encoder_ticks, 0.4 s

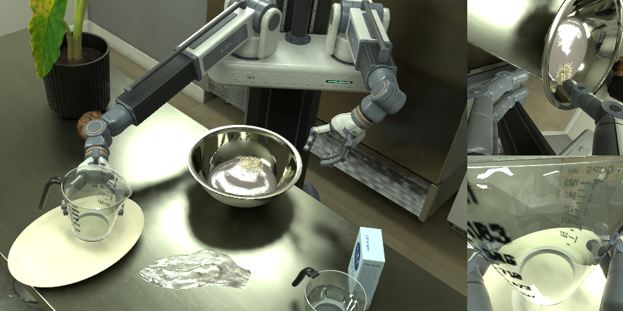R joints 43 75 219 91 -47 -20, 744 -569 103, 98 9 -16, 11 -98 14, 109, tips 0 -63 146, 12 66 147, -12 61 147. L joints -4 96 113 35 -97 89, 559 -7 157, -9 -57 -82, -14 -81 57, 42, tips 0 30 145, 12 -29 147, -12 -29 147. Torso joints 696. Camera 1806 -327 1144, -78 6 -63, 2 100 7
2536,2904,219,3086,1509,1822,109,0,-63,146,12,66,147,-12,61,147,2001,3135,113,2449,940,3057,42,0,30,145,12,-29,147,-12,-29,147,696

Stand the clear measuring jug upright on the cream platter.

2534,2876,241,3136,1570,1861,95,0,-31,146,12,43,151,-12,38,148,2002,3135,113,2449,940,3057,42,0,30,145,12,-28,147,-12,-28,147,696
